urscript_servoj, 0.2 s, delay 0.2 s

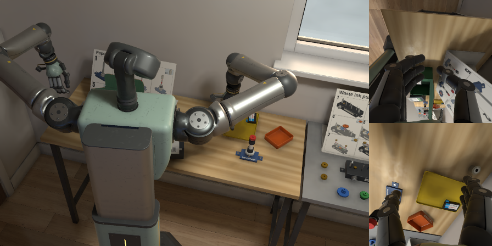R joints 115 61 -124 109 -74 7 123, 482 -365 116, 1 1 -100, 98 22 1, 126, tips 0 -74 145, 23 72 147, 0 72 147, -23 72 147. L joints 126 61 -133 91 -75 31 -73, 513 407 185, -5 -26 -97, 98 -18 0, 24, tips 0 22 145, 23 -20 146, 0 -20 146, -23 -20 146. Torso joints 677. Base. Camera -951 -254 1430, 72 5 -69, 9 -100 2
servoj([2.0102, 1.0603, -2.1712, 1.9059, -1.2901, 0.1272, 2.1506]) # right
rq_move(0) # right
set_thumb([0.000, -0.074, 0.145]) # right
set_index([0.023, 0.072, 0.147]) # right
set_middle([0.000, 0.072, 0.147]) # right
set_ring([-0.023, 0.072, 0.147]) # right
servoj([2.1978, 1.0582, -2.3158, 1.5849, -1.3035, 0.5430, -1.2780]) # left
rq_move(207) # left
set_thumb([0.000, 0.022, 0.145]) # left
set_index([0.023, -0.020, 0.146]) # left
set_middle([0.000, -0.020, 0.146]) # left
set_ring([-0.023, -0.020, 0.146]) # left
set_torso([0.677])
set_base([0.000, 0.000, 0.0000])

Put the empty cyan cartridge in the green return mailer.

servoj([1.9117, 1.0358, -2.1795, 1.5476, -1.2488, 0.1754, 2.0557]) # right
set_thumb([0.000, -0.074, 0.146]) # right
rq_move(206) # left
set_index([0.023, -0.020, 0.147]) # left
set_middle([0.000, -0.020, 0.147]) # left
set_ring([-0.023, -0.020, 0.147]) # left
set_base([0.000, 0.000, -0.0001])
